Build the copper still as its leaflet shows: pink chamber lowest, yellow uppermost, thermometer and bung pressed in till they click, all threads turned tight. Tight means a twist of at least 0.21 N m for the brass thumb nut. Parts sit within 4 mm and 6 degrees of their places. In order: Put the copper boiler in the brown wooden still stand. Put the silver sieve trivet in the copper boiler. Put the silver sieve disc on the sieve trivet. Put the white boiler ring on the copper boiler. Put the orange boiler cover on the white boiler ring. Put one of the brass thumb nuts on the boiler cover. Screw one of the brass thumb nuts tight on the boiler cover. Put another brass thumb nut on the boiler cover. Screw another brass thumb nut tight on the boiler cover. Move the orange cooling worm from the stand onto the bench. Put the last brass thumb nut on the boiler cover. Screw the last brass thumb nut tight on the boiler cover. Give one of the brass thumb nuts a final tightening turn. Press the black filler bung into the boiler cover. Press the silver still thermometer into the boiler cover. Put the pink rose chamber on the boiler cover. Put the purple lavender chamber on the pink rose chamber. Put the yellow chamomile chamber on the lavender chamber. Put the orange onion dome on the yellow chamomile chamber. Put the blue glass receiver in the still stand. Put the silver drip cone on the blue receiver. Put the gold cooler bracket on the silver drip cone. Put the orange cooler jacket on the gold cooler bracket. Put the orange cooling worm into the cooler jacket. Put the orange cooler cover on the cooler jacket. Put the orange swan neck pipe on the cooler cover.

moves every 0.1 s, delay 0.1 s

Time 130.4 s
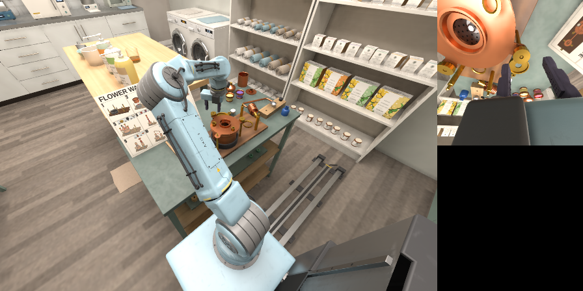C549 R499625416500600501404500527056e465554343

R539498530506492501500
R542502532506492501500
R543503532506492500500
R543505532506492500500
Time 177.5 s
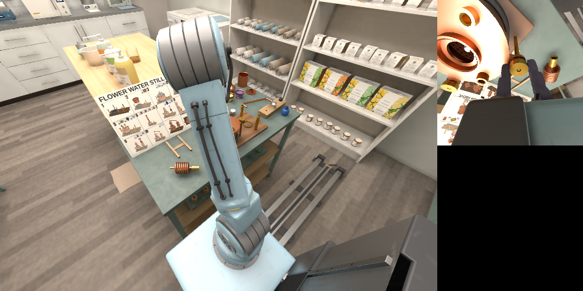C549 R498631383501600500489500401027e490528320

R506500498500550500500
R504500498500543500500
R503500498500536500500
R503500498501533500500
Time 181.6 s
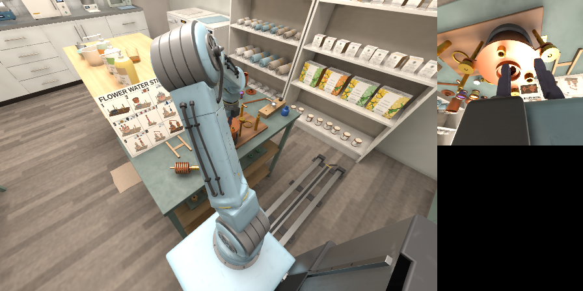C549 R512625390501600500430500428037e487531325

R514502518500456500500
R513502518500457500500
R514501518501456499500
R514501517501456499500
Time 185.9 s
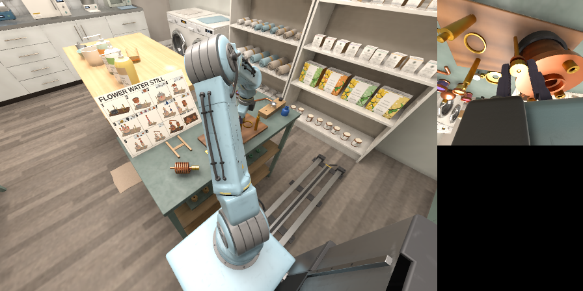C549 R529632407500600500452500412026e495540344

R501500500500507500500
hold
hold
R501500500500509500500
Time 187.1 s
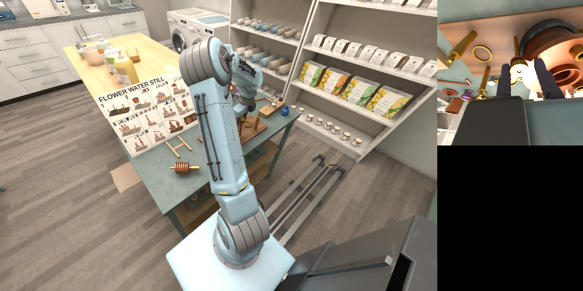C549 R530632407500600500432500427037e492542345

R500499500
R501496501
R501491501
R501485501
R501482500
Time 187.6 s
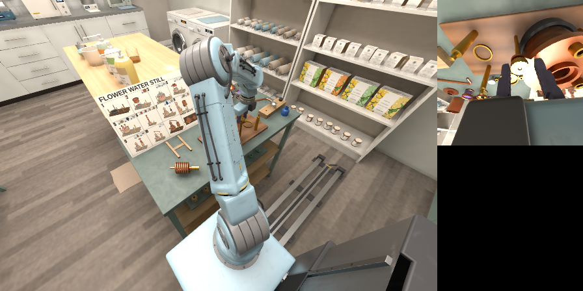C549 R530630407500600500431500427037e492541345

R500484500
R500488500
R500494500
hold
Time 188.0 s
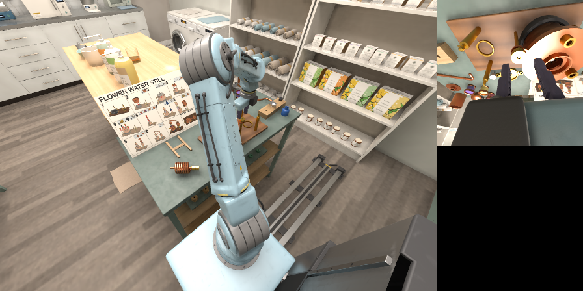C549 R531623407500600500431500427037e493539342

hold
hold
B500497500
B500490500
B500483500
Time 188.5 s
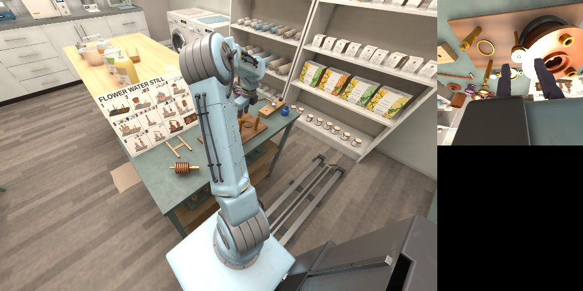C549 R531622407500600500431500427037e493539342

B500476500
B500470500
B500464500
B500459500
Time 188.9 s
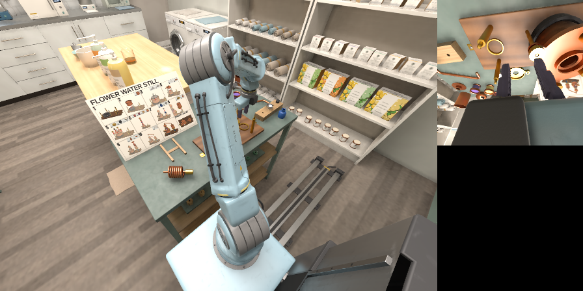C549 R531622407500600500431500427037e493539342

B500453500
B500449500
B500445500
B500440500
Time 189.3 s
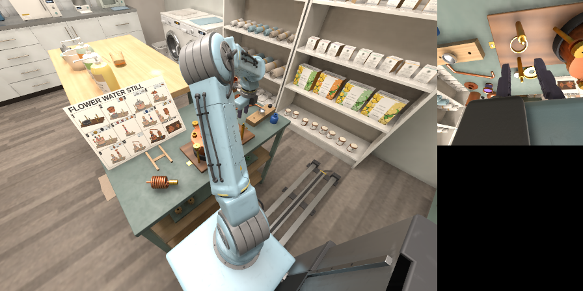C549 R530623407500600500431500427037e493539342

B500437500
B500434500
B500432500
B501432500
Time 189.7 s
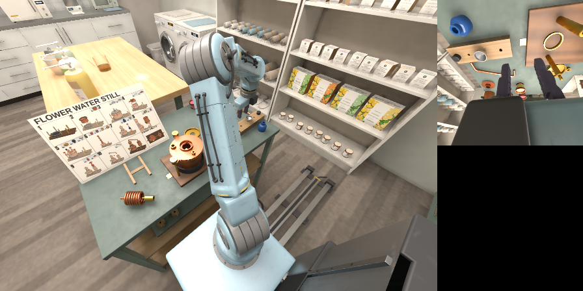C549 R531622407500600500431500427037e493539342

B501432500
B499432500
B500431500
B501433499
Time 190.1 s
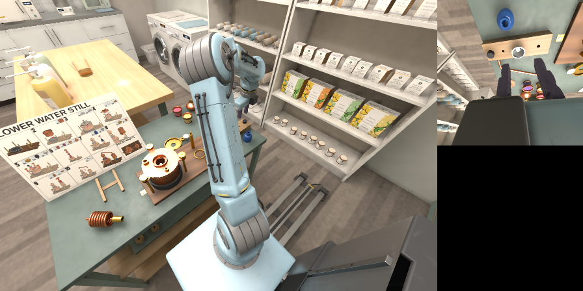C549 R530623407500600500431500427037e493539342

B500435500
B500438500
B500441500
B500446500
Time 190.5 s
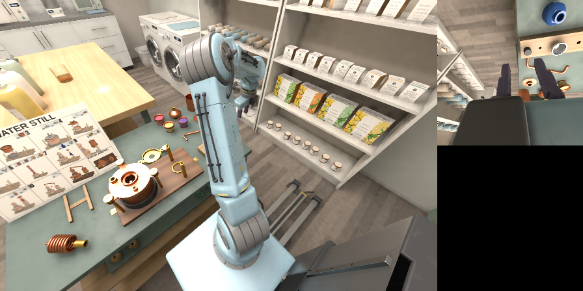C549 R530622407500600500431500427037e495539344

B500450500
B500455500
B500461500
B500467500
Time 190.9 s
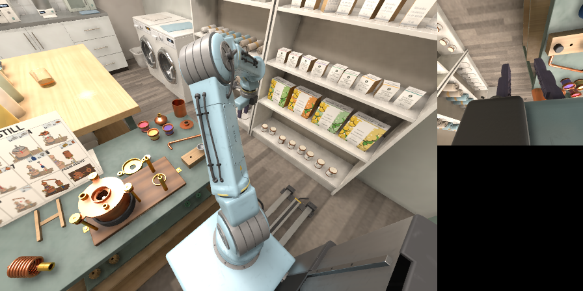C549 R530623407500600500431500427037e493539342

B500473500
B500478500
B500486500
B500493500
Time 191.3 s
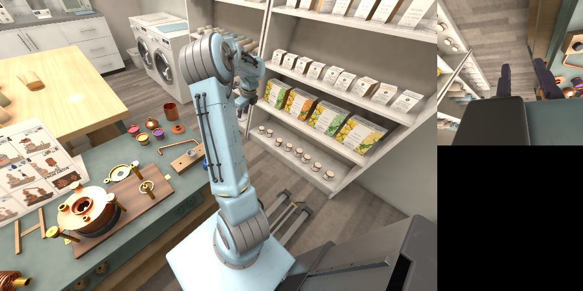C549 R530623407500600500431500427037e493539342

hold
hold
hold
hold
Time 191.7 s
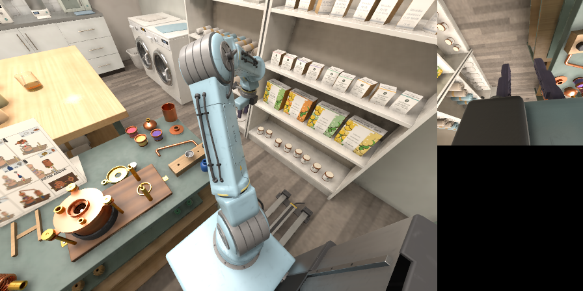C549 R530623407500600500431500427037e493539342

hold
R495503497500491500497
R488506494500480500500
R481508490500468500500
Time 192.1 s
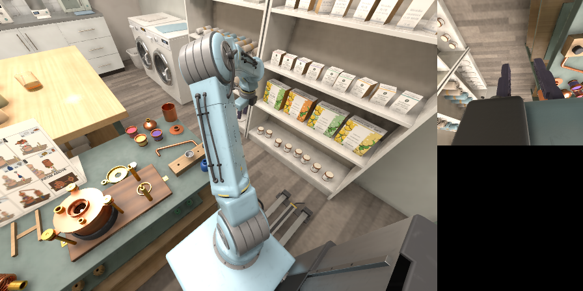C549 R530623407500600500435500424037e493539341

R477511487500459499500
R475512486500456499500
R473512486500455500500
R473512486500454500500
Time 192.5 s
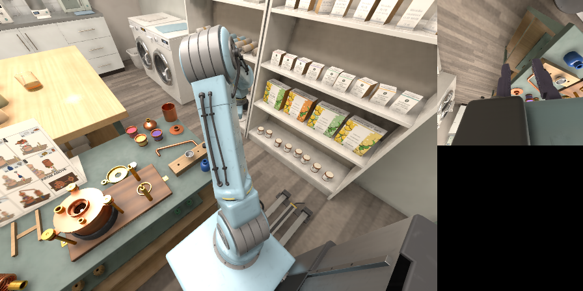C549 R519628401500600500496500400034e495535336

R474512485500454500500
R474513486500455500500
R474513486500455500500
R473513485500455499500
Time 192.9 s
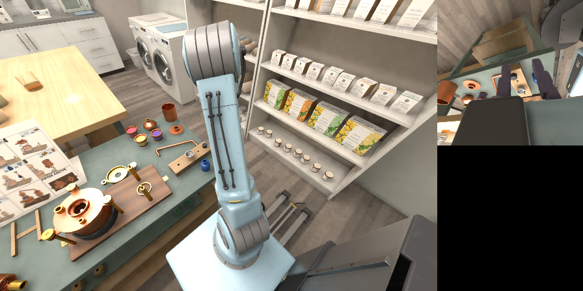C549 R507634394500600500562500421034e497532332

R474512485500455499500
R474512486500455500500
R475512486500455500500
R474512486500456500500
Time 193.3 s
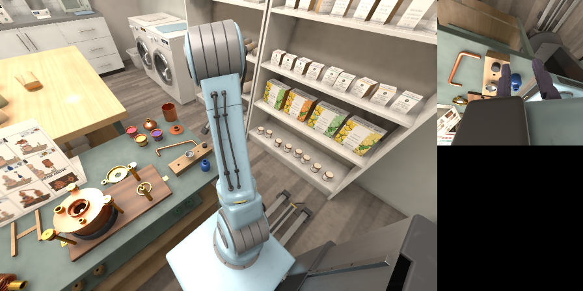C549 R495640388500600500598500479034e497531330

R474512486500455500500
R475512486500457500500
R478511488500462500500
R483508491500471500500
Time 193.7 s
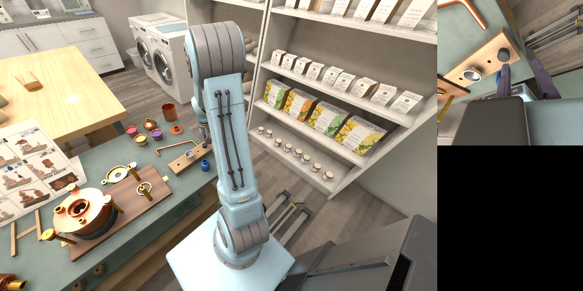C549 R484645382500600500590500544034e497531331

R490505494500482500500
R495502497500492500500
R499501499500497500500
R500500500
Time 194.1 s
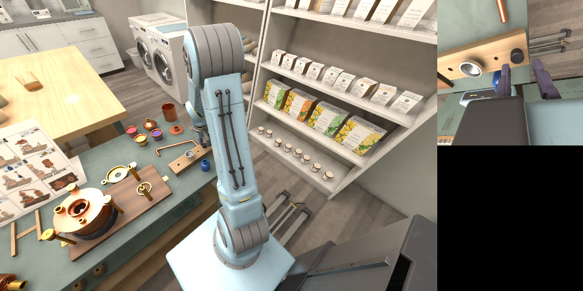C549 R480647380500600500576500565034e496532331

hold
hold
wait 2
R499508500501501500500
R498515500
